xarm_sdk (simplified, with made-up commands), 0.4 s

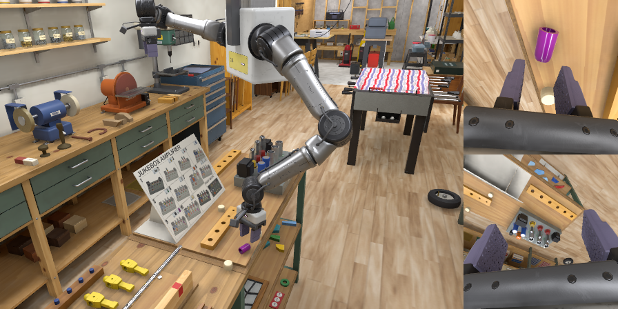R 415 -170 627, 0 0 -100, 0 -100 0, 94. L 236 458 72, 7 4 -100, 38 -92 0, 39. Base. Camera 624 1345 808, -32 -86 -41, -93 36 -2
right.set_servo_cartesian([415.3, -170.2, 627.3, -180.0, 0.0, 0.0])
right.set_gripper_position(850)
left.set_servo_cartesian([236.5, 457.9, 72.4, -179.8, -4.7, 22.6])
left.set_gripper_position(350)
base.move(0.0, 0.0, 0.0)

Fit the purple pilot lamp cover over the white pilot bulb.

right.set_servo_cartesian([415.4, -170.3, 627.1, -180.0, 0.0, 0.0])
left.set_servo_cartesian([237.4, 457.6, 63.1, -180.0, -10.8, 21.9])
base.move(0.1, 0.1, 0.0)
